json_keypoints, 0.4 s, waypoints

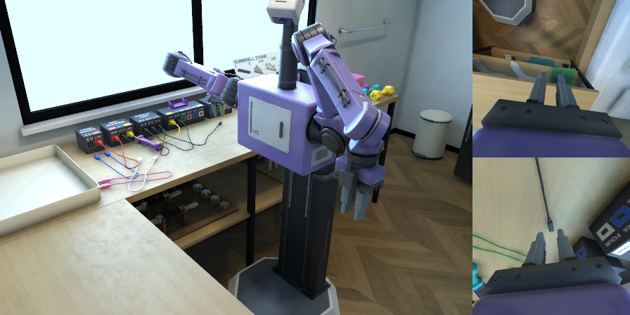R -161 -650 62, -17 -12 -98, 55 -84 0, 26. L 330 486 277, 0 0 -100, 0 100 0, 24. Base. Camera 1034 917 801, -57 -69 -45, -77 64 0
{"right": {"points": [-140.2, -636.3, 179.6, -173.8, -630.8, 62.2, -148.6, -669.4, 62.3]}, "left": {"points": [330.2, 486.4, 396.6, 329.8, 507.9, 276.5, 329.7, 464.2, 276.6]}, "base": [0.0, 0.0, 0.000]}

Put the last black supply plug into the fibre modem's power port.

{"right": {"points": [-140.9, -636.5, 134.5, -174.5, -630.7, 17.1, -149.6, -669.5, 17.2]}, "left": {"points": [330.3, 486.1, 396.6, 329.9, 507.7, 276.6, 329.8, 463.9, 276.7]}}
